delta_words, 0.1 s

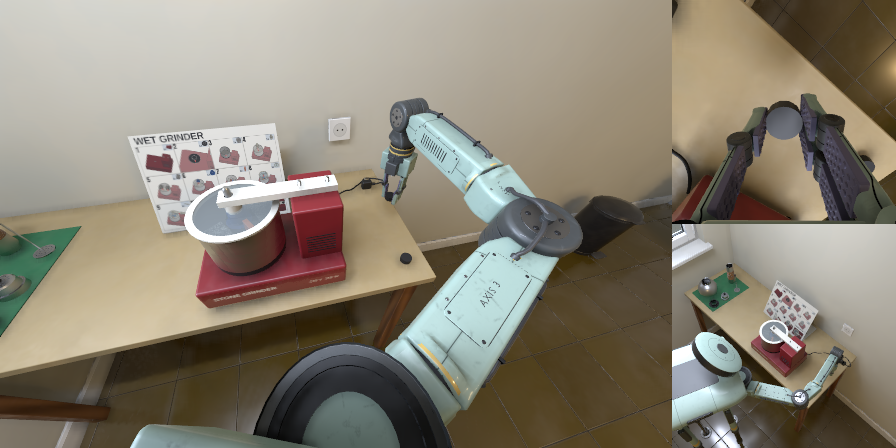R 177 461 561, 1 100 1, 79 0 -61, 29. Base. Head 8 47. Camera 1347, 0 73 68, 100 0 0

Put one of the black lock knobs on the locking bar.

R left 6 up 51 near 5 tipnear 1 ccw 8 close 11 B500500500 E501500
